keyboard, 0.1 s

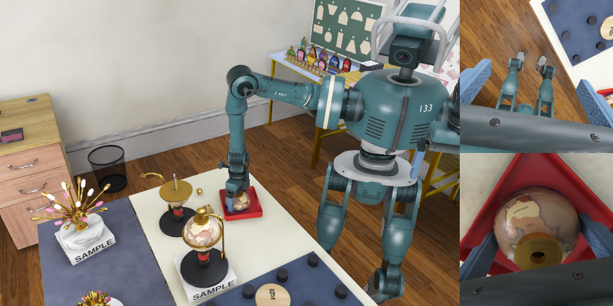R 24 922 1055, 0 100 0, 47 0 88, 101. L 461 467 606, 0 100 0, -96 0 28, 110. Base. Camera 1723, 0 55 83, 100 1 0

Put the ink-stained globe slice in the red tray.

R> r2 k1 z9
